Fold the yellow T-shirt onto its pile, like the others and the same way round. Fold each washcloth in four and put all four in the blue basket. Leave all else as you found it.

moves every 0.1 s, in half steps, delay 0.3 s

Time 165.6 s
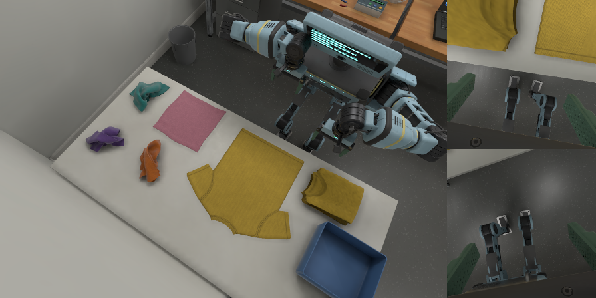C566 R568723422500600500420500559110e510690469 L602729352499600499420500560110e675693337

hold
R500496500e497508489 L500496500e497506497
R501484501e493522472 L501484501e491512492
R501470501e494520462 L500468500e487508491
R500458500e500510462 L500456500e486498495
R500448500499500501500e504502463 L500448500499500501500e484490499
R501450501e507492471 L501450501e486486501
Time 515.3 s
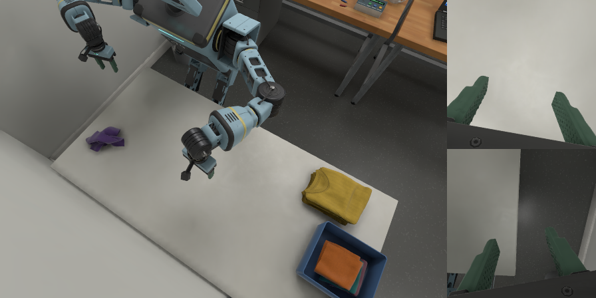C566 R367737457499600497404500528057e329683526 L477724328499600498425500566079e538683375

R479502464493492502500 L422510548497528506500e466498493
R477504460493490502504 L420512548497530506500e459500492
R477504457493490502500 L415514550497530506500
R479504458493490502505 L414516551497530506503
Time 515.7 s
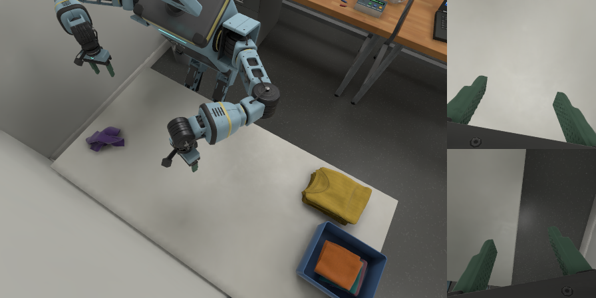C566 R363737450499600493402500522064e328683523 L463725337495600496438500578082e533683374

R479502458493490502500 L414516551496530507500
R480504457493488502504 L415516550496530507500
R480506457492488503500e503500476 L417520548497530506500e440502496
R481506455492488503504e502496477 L418522547499528504500e439502498
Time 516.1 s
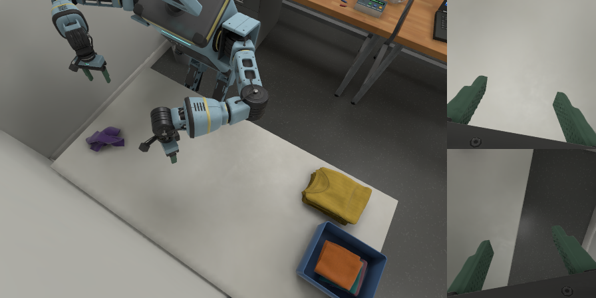C566 R359738441499599488401500514073e329684519 L445728348490599496457500590085e523683372

R484506458494488503500 L424522544497526506500e438508502
R489506459494488503504 L426524541497524506503e444510505
R489508462493490502500 L431526536497522506500
R490506464494490500503 L435522535499522504500
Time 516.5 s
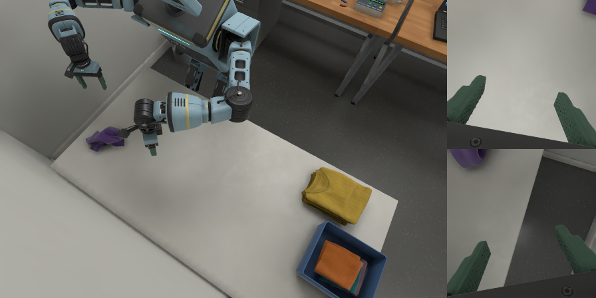C566 R354739432498598483400499505081e329684514 L426732359486599496479500598085e510685372

R490508466496492502500 L443522532499520504500
R492506471496492502500 L451520526499516504500
R495504476496494502500 L458516521497514503500
R496504480496494502500 L467512518499512501500
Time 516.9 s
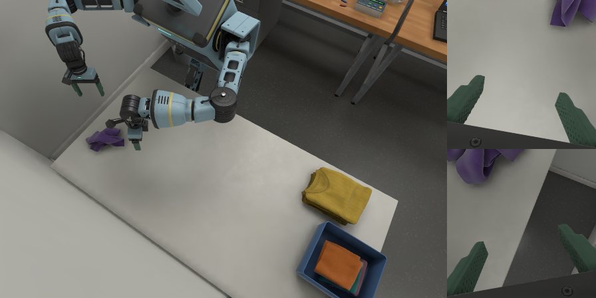C566 R352741423499598479400499497088e330685509 L411738368482598498497502600088e498688373

L481508509
hold
R501500499 L500500500499500501500
hold
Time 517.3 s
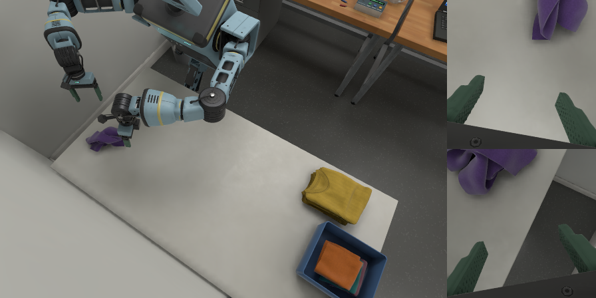C566 R351742417499597476400497492088e330686505 L401741373480598499508503600088e489690375

R500500500
R499500501500502500497
R501502499497506500500
R501504496493508502495
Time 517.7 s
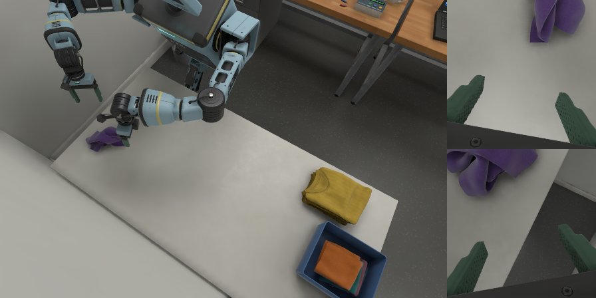C566 R351742417499597476400497491088e330686505 L400742373479598499508503600088e489691375

R503506494489512503500
R504508493487516502494
R505510491485520502500
R507512490482522502492
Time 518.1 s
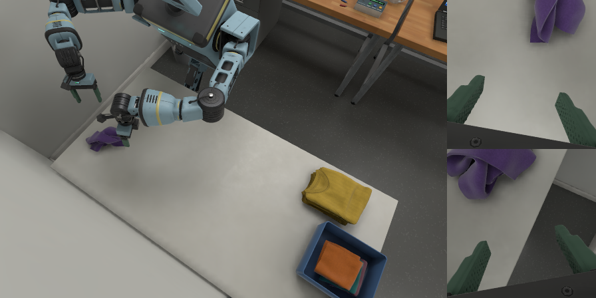C566 R351742416498596473400496495080e330687506 L400742373479598499508503600088e489691375

R508516488480524504500
R508520486480524504493
R508522486479524505500
R509522484479526505493e500514492
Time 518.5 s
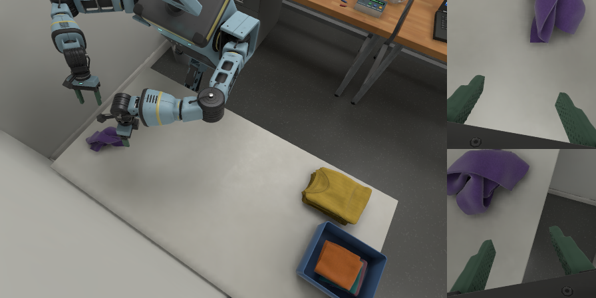C566 R352744415491593463401495510066e329688508 L400742373479598499508503600088e489691375

R509526481479526505500e504516481 Le500492500
R506526476479524505495
R502528472479522505500
R500532470482522505495
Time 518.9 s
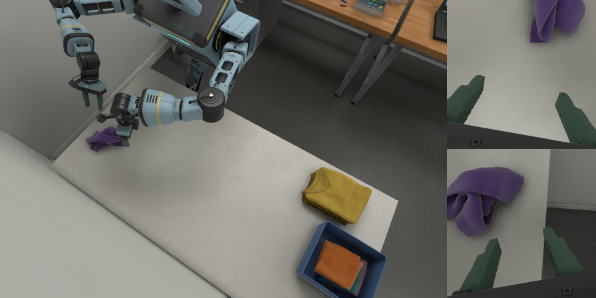C566 R353749411480585452405495530052e329692506 L400742373479598499508503600088e489691375

R499528469485520505500
R499526469485518505500
R499524475487514505500
R498520482492510503500
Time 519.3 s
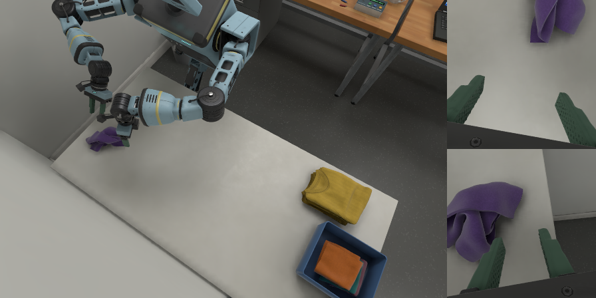C566 R354755405468576444412497547042e331698500 L400742373479598498508503600088e489690375

R498510490496506502500
R500502497497502500497
hold
R500500500
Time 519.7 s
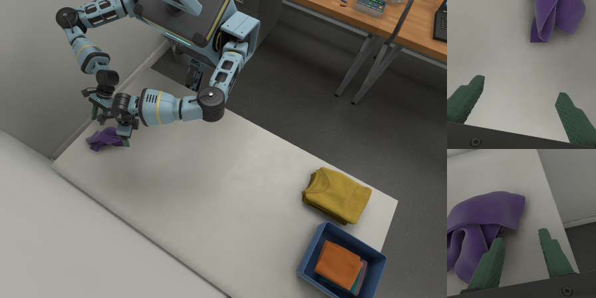C566 R354761400459570442418499557042e333703494 L400742373479598498508503600088e489690375

hold
L500500500
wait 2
R505500494503496506500
R510502490508492512497
R509504484510490515500
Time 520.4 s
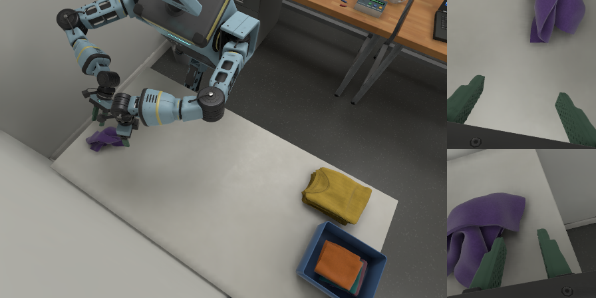C566 R354761399459569441418500557039e333704494 L400742373479598499508503600088e489690375

R505508483512490517500
R498514482508492512500
R495516479503496506500
R491514481
